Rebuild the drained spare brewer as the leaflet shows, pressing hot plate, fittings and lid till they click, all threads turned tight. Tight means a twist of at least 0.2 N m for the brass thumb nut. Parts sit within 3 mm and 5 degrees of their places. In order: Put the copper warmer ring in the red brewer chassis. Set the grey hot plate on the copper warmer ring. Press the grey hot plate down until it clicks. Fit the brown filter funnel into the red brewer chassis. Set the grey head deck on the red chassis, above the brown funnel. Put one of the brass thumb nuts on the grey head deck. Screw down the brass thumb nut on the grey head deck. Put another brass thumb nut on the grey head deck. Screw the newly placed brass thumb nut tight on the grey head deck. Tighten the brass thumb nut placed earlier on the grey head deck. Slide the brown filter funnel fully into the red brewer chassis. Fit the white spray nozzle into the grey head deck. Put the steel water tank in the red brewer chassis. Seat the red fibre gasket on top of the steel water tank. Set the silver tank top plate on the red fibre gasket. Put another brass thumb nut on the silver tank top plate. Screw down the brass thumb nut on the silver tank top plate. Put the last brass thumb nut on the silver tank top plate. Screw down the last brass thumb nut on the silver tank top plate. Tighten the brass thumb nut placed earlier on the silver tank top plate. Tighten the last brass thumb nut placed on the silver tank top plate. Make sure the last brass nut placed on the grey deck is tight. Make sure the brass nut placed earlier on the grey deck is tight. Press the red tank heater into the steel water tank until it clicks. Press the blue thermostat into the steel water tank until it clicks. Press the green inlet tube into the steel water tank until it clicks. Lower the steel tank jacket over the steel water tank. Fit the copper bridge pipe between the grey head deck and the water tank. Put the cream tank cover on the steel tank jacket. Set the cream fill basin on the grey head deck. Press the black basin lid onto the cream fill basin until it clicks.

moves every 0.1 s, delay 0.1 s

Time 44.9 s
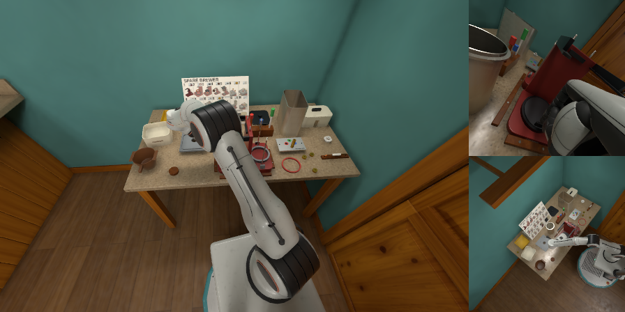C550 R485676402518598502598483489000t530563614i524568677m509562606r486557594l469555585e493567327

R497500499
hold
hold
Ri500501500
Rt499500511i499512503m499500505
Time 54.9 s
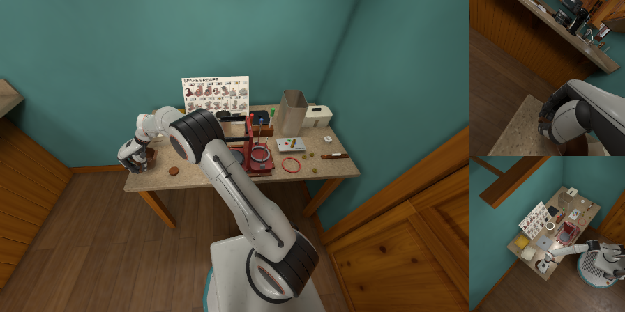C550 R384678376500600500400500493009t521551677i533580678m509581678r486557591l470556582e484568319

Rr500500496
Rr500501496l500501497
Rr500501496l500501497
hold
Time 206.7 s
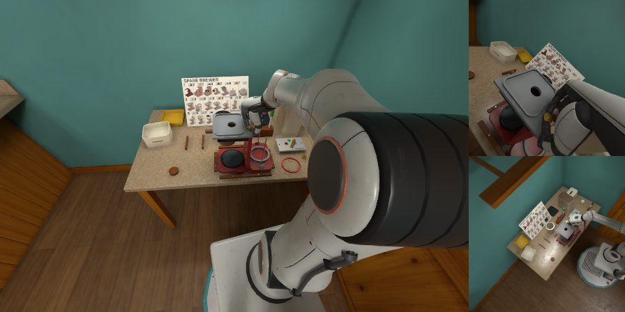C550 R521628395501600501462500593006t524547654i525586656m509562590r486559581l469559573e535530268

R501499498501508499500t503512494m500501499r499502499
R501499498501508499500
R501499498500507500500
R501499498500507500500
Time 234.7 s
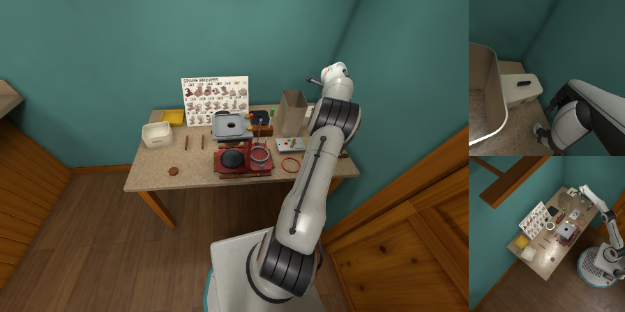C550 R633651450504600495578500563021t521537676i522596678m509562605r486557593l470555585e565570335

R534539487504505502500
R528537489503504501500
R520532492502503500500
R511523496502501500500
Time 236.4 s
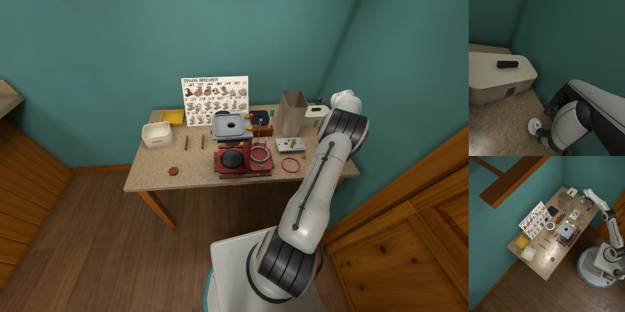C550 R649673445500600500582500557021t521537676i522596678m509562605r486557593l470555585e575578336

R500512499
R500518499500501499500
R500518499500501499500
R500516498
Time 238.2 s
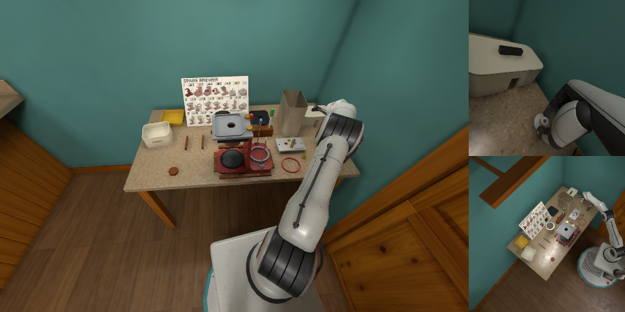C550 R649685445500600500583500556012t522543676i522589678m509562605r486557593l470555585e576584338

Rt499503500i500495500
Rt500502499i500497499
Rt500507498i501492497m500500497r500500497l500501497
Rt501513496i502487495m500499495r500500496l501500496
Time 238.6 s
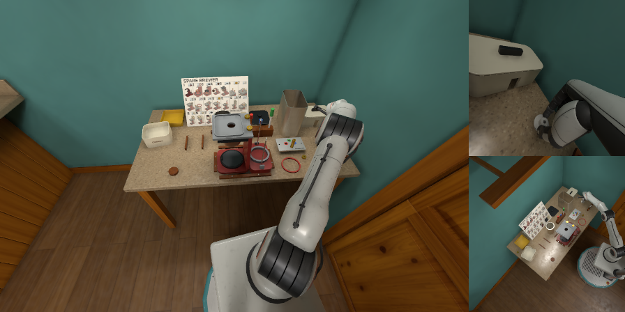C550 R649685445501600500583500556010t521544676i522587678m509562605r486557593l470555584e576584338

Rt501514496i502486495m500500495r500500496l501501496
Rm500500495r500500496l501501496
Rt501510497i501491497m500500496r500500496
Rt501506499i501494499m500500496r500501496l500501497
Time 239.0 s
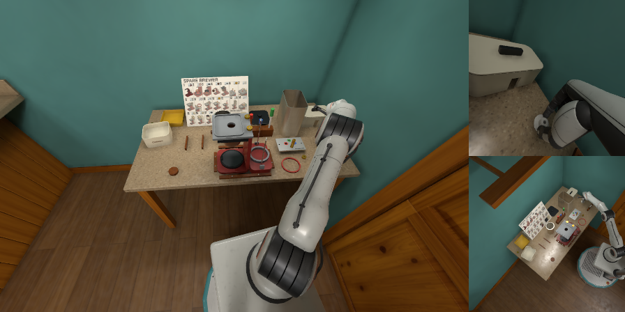C550 R649685445500600500583500556010t521544676i522587678m510562598r486557587l470557579e576584338

Rm500500496r500501496l500501497
Rm500500496r499501496l500501497
R500496499m500500496r499501497l500501497
R499492499
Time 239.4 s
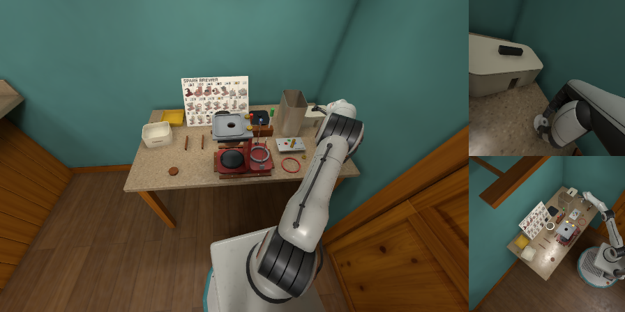C550 R649685445501600500583500556010t521544677i522587678m510562593r486558582l469558575e576584338

R496483499500499500500m499501498r500502499
R492475497500498500500
R486464496500497500500t501507498i501493498m500501499r500502499
R480459494500495500500m500500499l500501499
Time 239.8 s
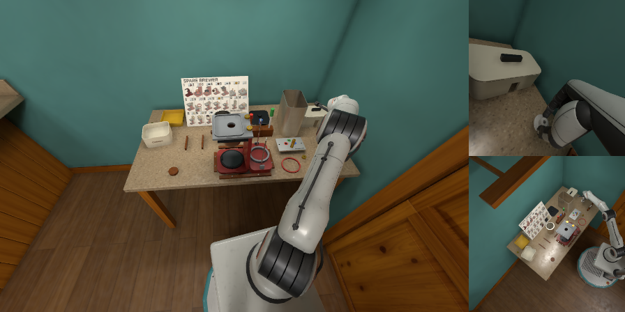C550 R647677444501600500581499558010t521544677i522587678m509563591r486560581l469559574e574580337

R473455492500493500500r499501498
R469455490499492501500t500509498i501491497m500500499
R467454491499492501500t501510497i502490496
R467454491499492501500t501512497i502488496
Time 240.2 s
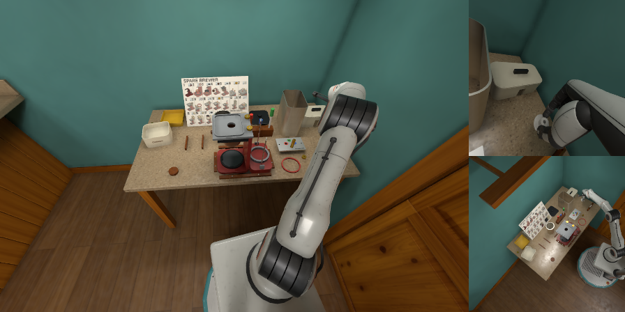C550 R636659441501600501575499566010t521544676i522587678m509564590r485561580l469560573e568564329

R467454490499492501500t501514496i502487496
R467454490499492501500i501486496
R467453491500492501500
R467454491500492501500
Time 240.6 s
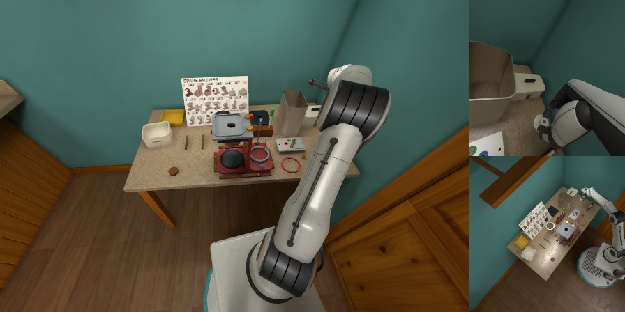C550 R622640437502600500567499574010t521544676i522587678m509564589r485561579l469560572e560551320

R466453490499491501500
R467454490499491502500
R467454491499492502500
R467454491499492501500
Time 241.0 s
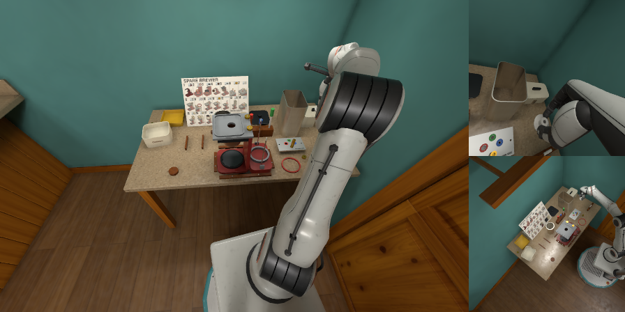C550 R608620433501600501557499582010t521544676i522587678m509564589r485561579l469560572e553543310

R467454491499492501500
R466455490500491501500
R463462490500490501500
R459469488499490501500
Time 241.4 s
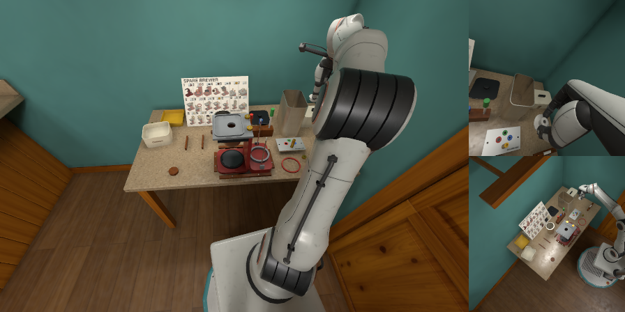C550 R594601429501600501547499588010t521544676i522587678m509564589r485561579l469560572e547538301

R455480487499489501500
R451488486499487501500
R447496485499486501500
R446500484500487501500
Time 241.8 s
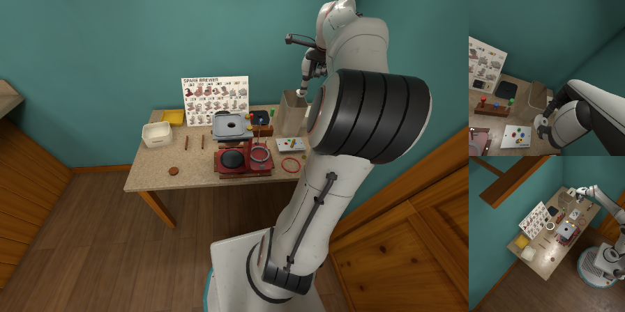C550 R577594425501600500533499594010t521544676i522587678m509564589r485561579l469560572e541534292

R447504484500487502500
R447506485499486502500
R447509485499486501500
R447512485500487501500
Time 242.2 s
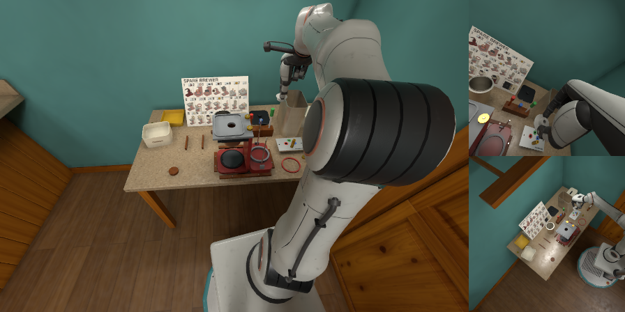C550 R551596417501600500511500599010t521544676i522587678m509564589r485561579l469560572e537531283

R448513484500487502500
R448513485499487502500
R448513485499487501500
R448514485500487501500
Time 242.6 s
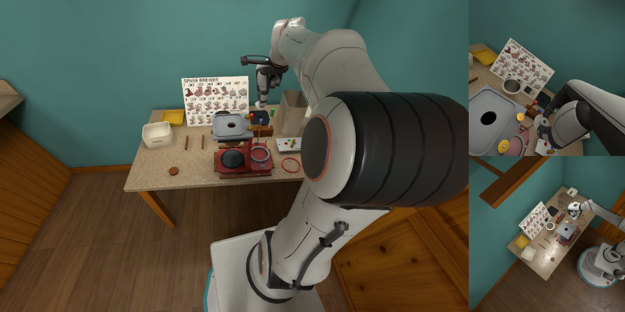C550 R529602411501600500492500600010t521544676i522587678m509564589r485561579l469560572e535530276

R449514485500487502500
R451514486500487502500
R458516488499489501500
R467515490499492501500
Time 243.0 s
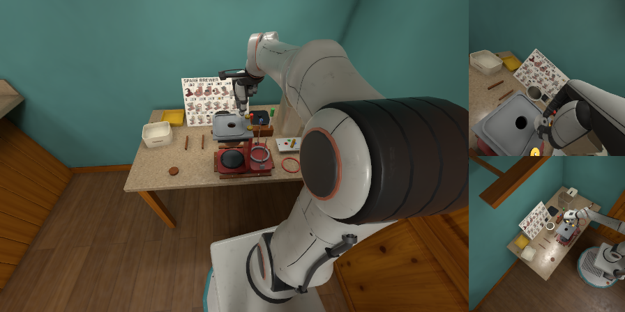C550 R507608405501600500473500596010t521544676i522587678m509564589r485561579l469560572e534530273

R480513493500495502500
R489510496500497502500
hold
R499501500t501509498i502490497m500501499
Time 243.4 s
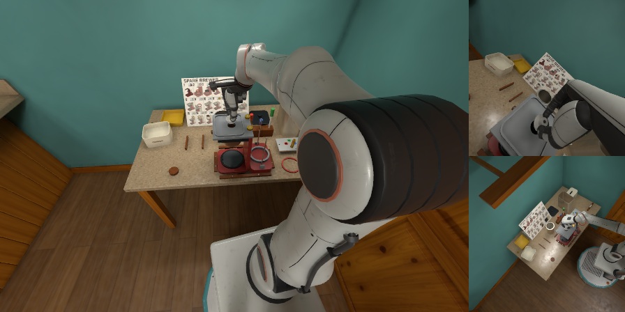C550 R499614403500600500466500594010t521544676i522587678m509564589r485561579l469560572e534530274

Rt501505499i501494498
Rm500500501
hold
Rr500500501
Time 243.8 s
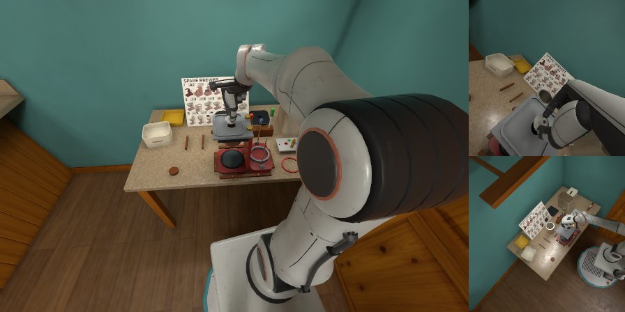C550 R499614403500600499467500594011t522544676i522587678m509564590r485561579l469560572e534530274

R502500500
hold
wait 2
R501500499
R502502499501500499500
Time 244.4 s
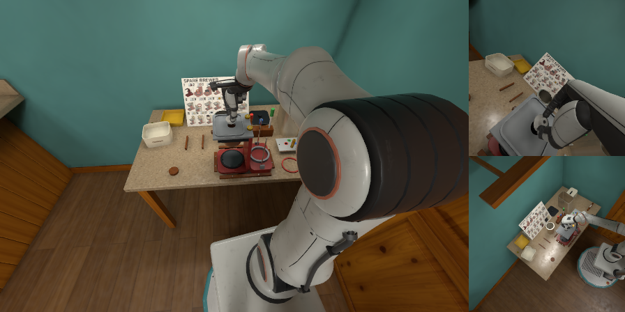C550 R499614403499600499467500594011t522544676i522587678m509564590r485561580l469560573e534530274

R502503498
R501504498501500500500
R502505498502500500500
R502505498
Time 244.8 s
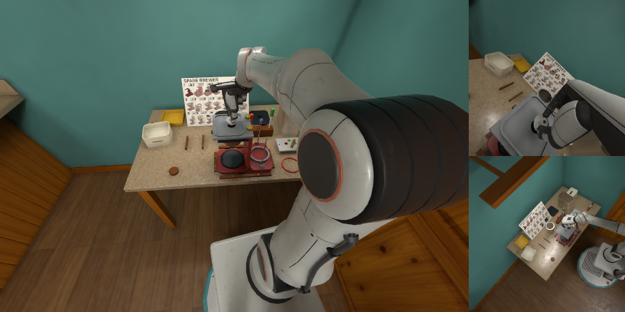C550 R500615403500600501467499594011t522544676i522587678m509564590r485561580l469560573e534530274

R502504498501500499500
R501504499
R501505499
R500505499
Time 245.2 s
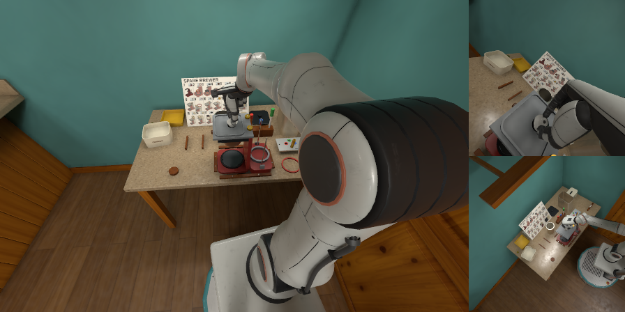C550 R501618402501600502466498594011t522544676i522587678m509564590r485561580l469560573e534530273

R501505499
R501505500t500505499
R501505500
R500505499
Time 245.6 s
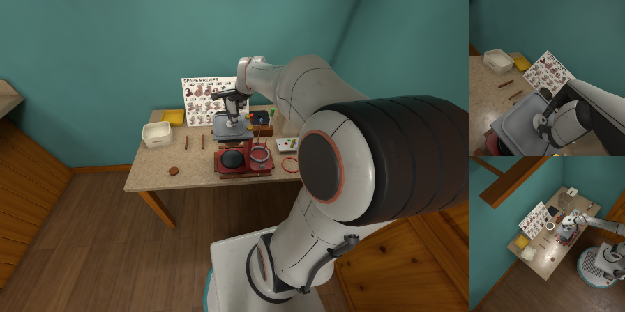C550 R501620402501600502466498594008t522545676i522585677m509564590r485561580l469560573e534530274

R500504499
R500504499
R501499499t501506498i501494499
Rt501507498i501495499r500501499
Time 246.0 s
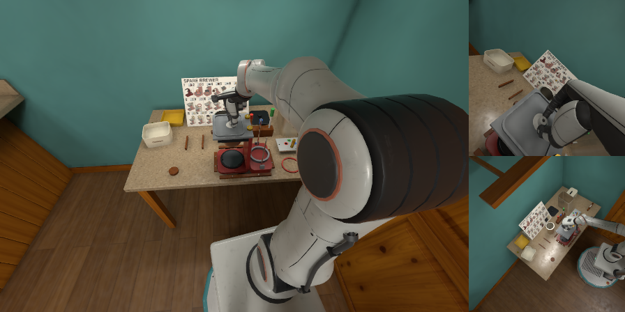C550 R500622403501600503466498594008t522545676i522584677m509564590r485561580l469560573e534530274

hold
Ri500494499m500500499
hold
hold
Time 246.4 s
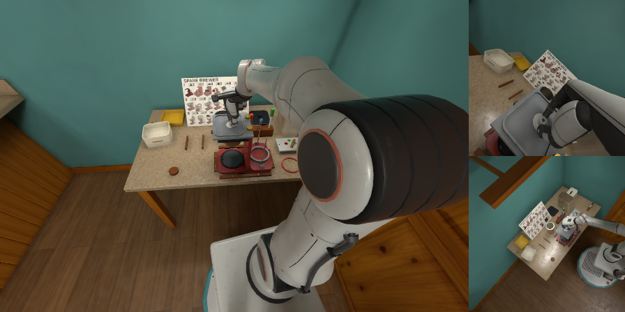C550 R501621402501600502466498594007t522546676i523585677m509564590r486561580l469560573e534530274

Rt500504499i500496499
Rt500501500i500499500
Rt500499500i500501500
Rt500498500i500502500
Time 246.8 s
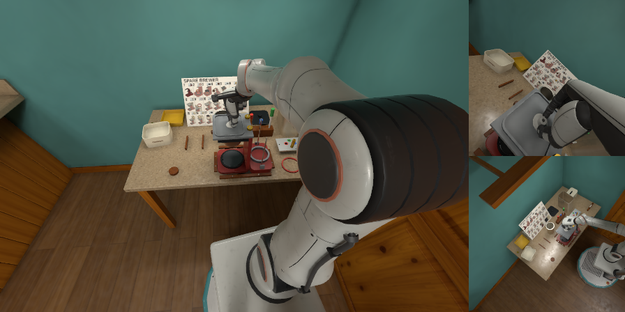C550 R501621402501600502466498594008t522545676i522585678m510564589r486561580l469560573e534530274

Rt500498500i500503500
Rt500497500i499503500
Rt500496500i499508500m500498504r500498503l501498503
Ri499508500m500498510r500496505l500498504
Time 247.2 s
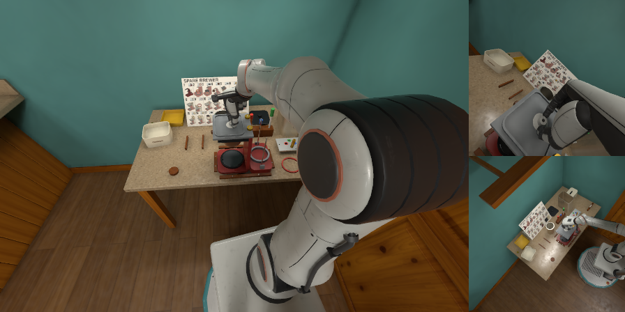C550 R501621402501600502466498594011t521543676i522587678m510564589r486561580l469560573e534530274

Rt500498500m500499507r500496506l501497508
Ri500501500r500499508l501499505
R500498500m499500503r500500506l500500504
R500495500r500501505l501500502
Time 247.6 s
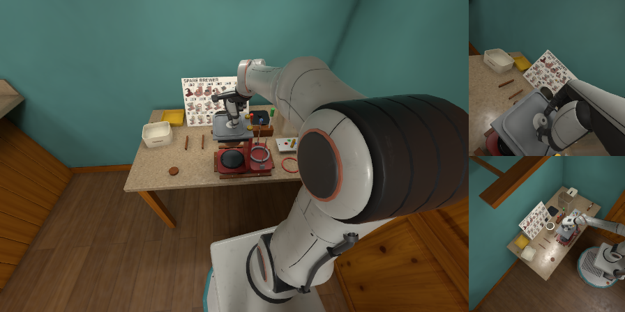C550 R501621402501600502466498594018t521540676i521595678m510562597r486557589l469556580e534530274

R500491499t500499500m500500503r500500503l501500502
R500485499m500500503r500500503l501500502
R501483499m500500503l500499502
R501486500m500500503
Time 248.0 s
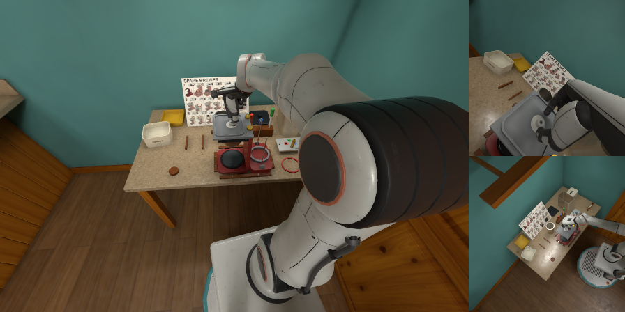C550 R500617402501600503466498594018t521539676i522595678m509561601r486557594l470556583e534530273

R501491499m500500503
Rm500501503
hold
R500500500
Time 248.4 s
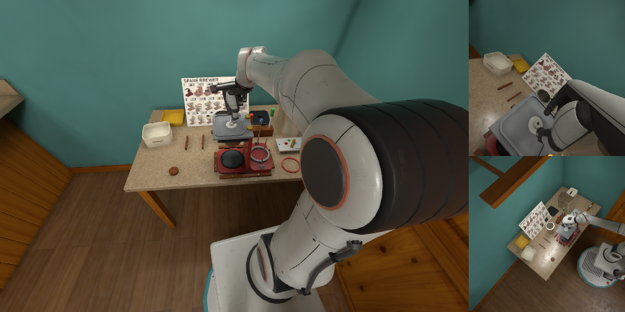C550 R501614402501600502466498594018t521539676i522595678m509561604r486557594l469555584e534530272

hold
hold
R499498505500499500500
R497496512500498501500
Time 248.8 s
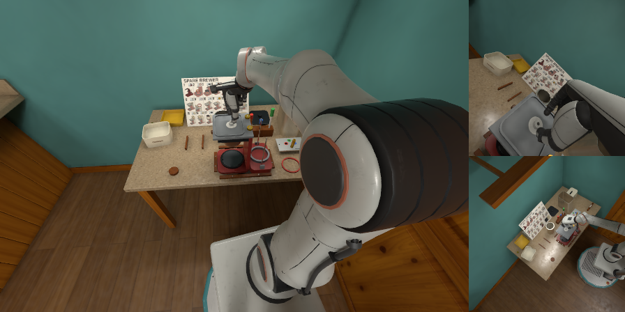C550 R500614403501600502466498594018t521539676i522595678m509562605r486557594l469555584e534530272

R495494523500497501500
R492492532500495500500
R489492541499494500500
R488494546499493501500
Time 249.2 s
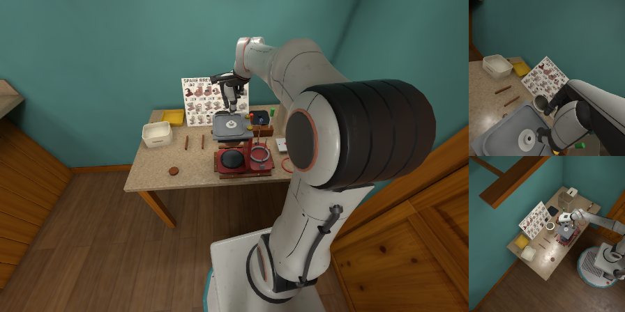C550 R497611414501600502461499592018t521539676i522595678m509562605r486557594l469555584e532531282

R488502547500493501500
R489511545501493501500
R489522540501494501500
R491531536501495501500
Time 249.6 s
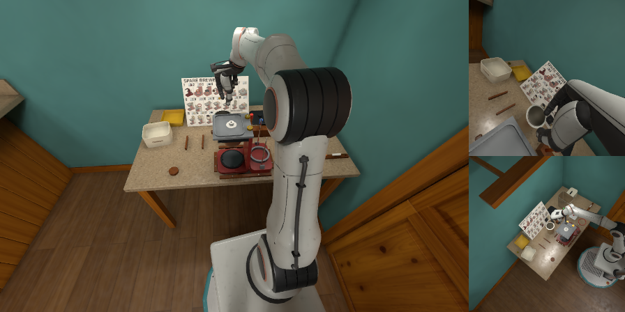C550 R492614434501600500451501587018t521539676i522595678m509562605r486557594l469555584e529538304

R492538533501495501500
R493540530501496501500
R494538523501497501500
R496532516502498501500
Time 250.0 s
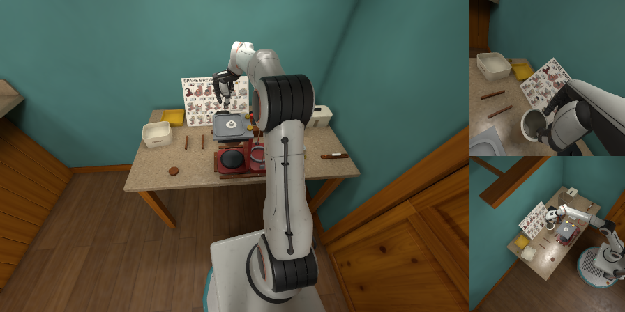C550 R488630448501600498445502583018t521539676i522595678m509562605r486557594l469555584e526549322

R498523509502499501500
R499515503
R500506500
hold
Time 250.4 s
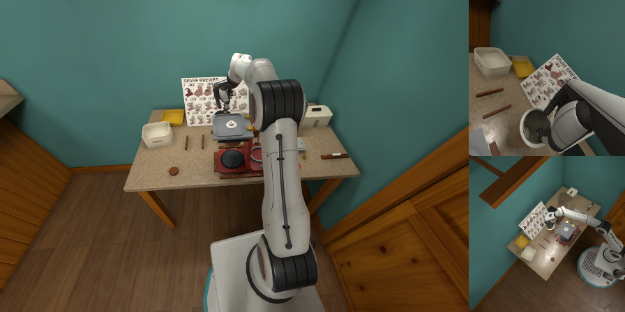C550 R487640452500600499443501582018t521539676i522595678m509562605r486557594l469555584e526554328

R501499499
hold
hold
Rt500494502i500508502m499500506
Rt500478504i502521504m498505530
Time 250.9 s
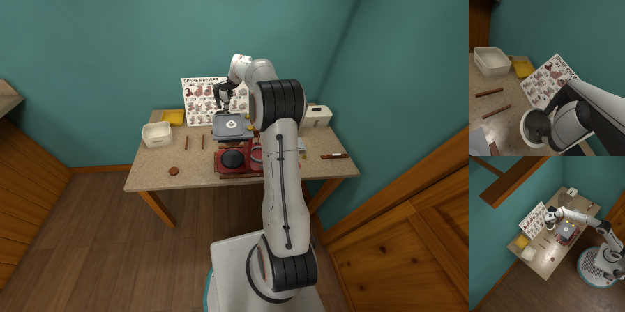C550 R487640452500600500444500583018t521539676i522595678m509562605r486557594l469555584e526554328

Rt500463502i506539502m497534559
Rt501460498i506540497m498568561
Rt500469495i509528495m502577535
Rt500483496m503543509
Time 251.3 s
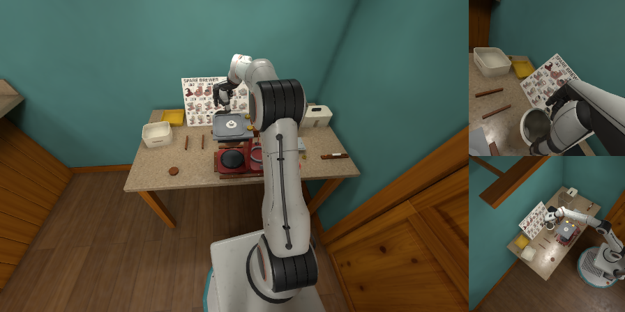C550 R487640452500600500444500583094t521501679i527636680m506597668r486557594l469555584e526554328

Rm502522500
hold
Ri501503499
hold
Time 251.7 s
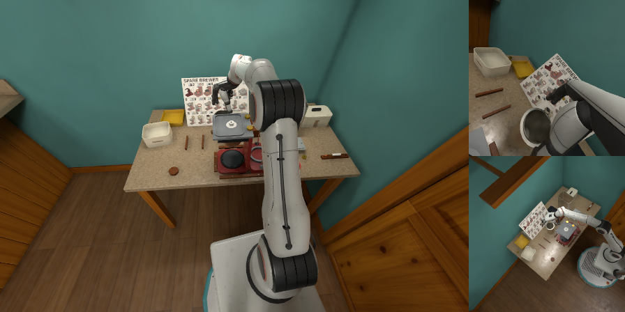C550 R487640452500600500444500583136t521485675i533646678m509648678r486557594l469555584e526554328

hold
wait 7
R500503499t500510502i500495501m500495500
R500508499i500490501m500489500
R500514498m500489500
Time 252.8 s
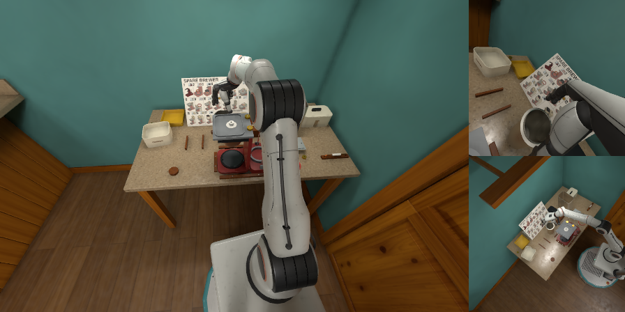C550 R487641452500600500444500583132t521490677i533642679m509646678r486557594l469555584e526554328

R500518498t500503500i500502499m500495500
R500519499i500500499m500498500
R500517499501500500500t500502500i500500499r500500499l501500500
R501514499t500500499i500501500r500500499
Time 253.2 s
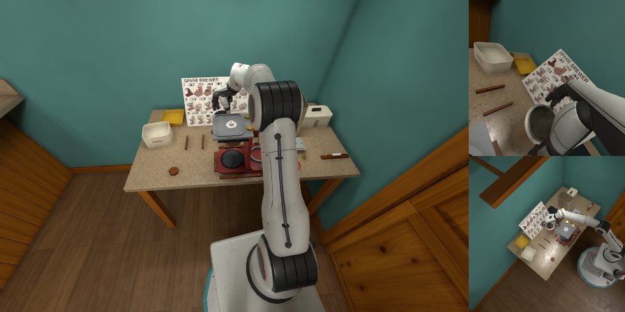C550 R486649452500600500443500582121t522496677i533638679m509638678r486557594l469555584e525555329

R501512498t499500500i500501500
R501509499t500506501i500496501m500496500r500500498l500500499
R500506499t500499500i500497500m501500500r500500501l500500501
Rt500498500m500501500r500500501
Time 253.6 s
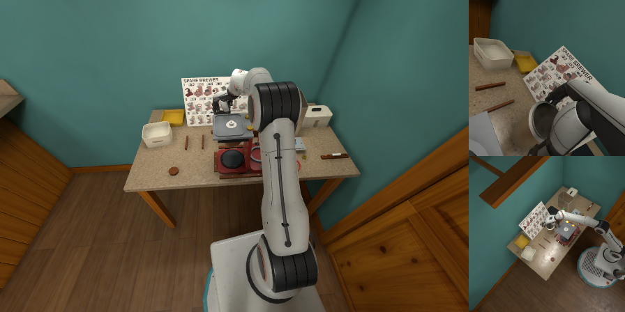C550 R486654452500600501443500582116t521499677i533637679m509635678r486557593l470555584e525556330

Rt500497499
R501499499
hold
Rt500502500i500499500m500497500
Rt500506500i500497500m500495500
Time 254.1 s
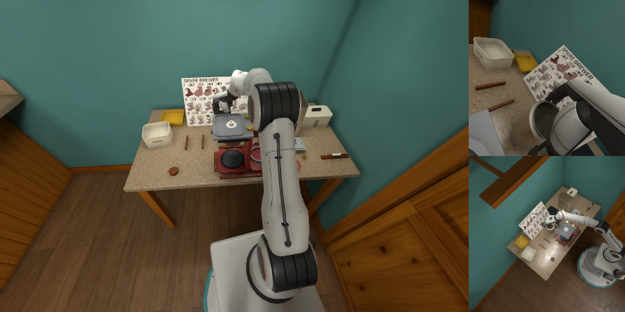C550 R486654451500600501443500582120t521496676i533637678m509637678r486557594l470555585e525556330

hold
Rt500505500i500497500m500495500
Rt500505500i500497500m500495500
Rt500505500m500495500
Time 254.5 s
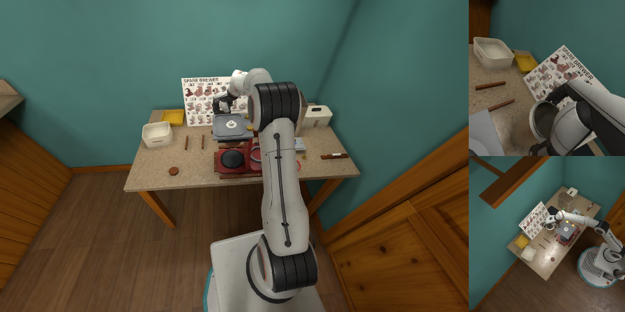C550 R486654451500600501443500582107t521503677i533633679m509630678r486557594l470555585e525556330

Rt500505500i500497500m500495500
Rt500505500m500495500
Rt500505500i500497500m500495500
Rt500505500i500497500m500495500
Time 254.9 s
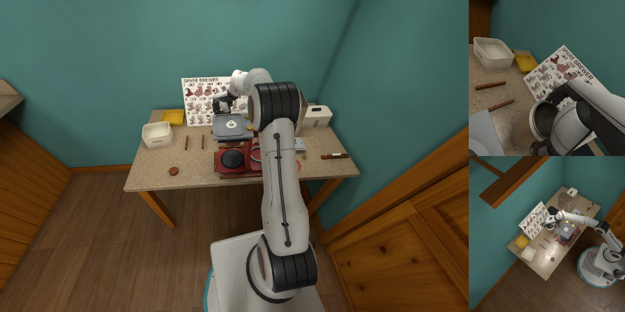C550 R486654451500600501443500582096t522509676i533629678m509624678r486557594l470555585e525556330

Rt500499500m500495500
Ri500497500m500499500
hold
Ri500497500m500501500
Ri500497500
Ri500497500
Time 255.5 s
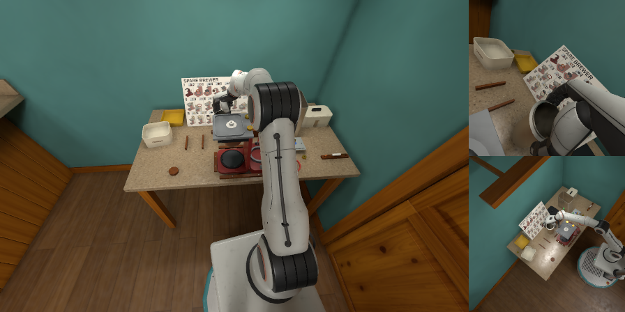C550 R486654451500600501443500582093t521508676i533624678m509621678r486557594l470555585e525556330

Ri501497500
Ri501497500
Ri500497500
Rt500507500i499499499m500497499r500500499l500500499
Rt501518500i499494500m500492499r500500496l501501497
Rt501528498i499489500m500487498l501501496
Rt501528498i499487500m500487498r500500496l501501496
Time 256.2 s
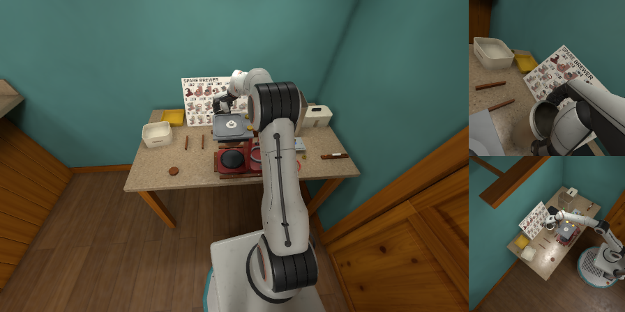C550 R486655451500600500443500582087t522512677i533621678m509620678r486557591l470556583e525556330

Rt501528497i499484499m500484497r500500496l501501496
Rm500483497r500500496
Rr500501496l500501497
Rr500501496l500501497
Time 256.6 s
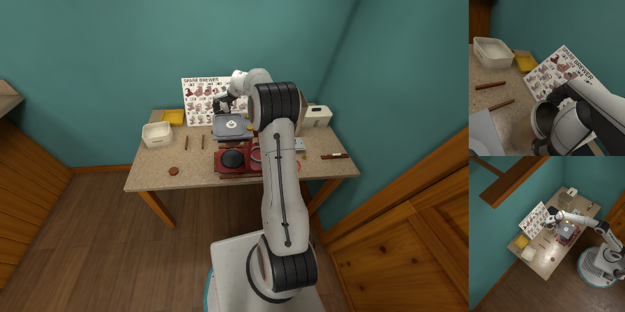C550 R487655451500600501443500582083t521514676i534619678m509619678r486557586l470557578e525556330

hold
Rr500501496l500501497
R500497499
hold
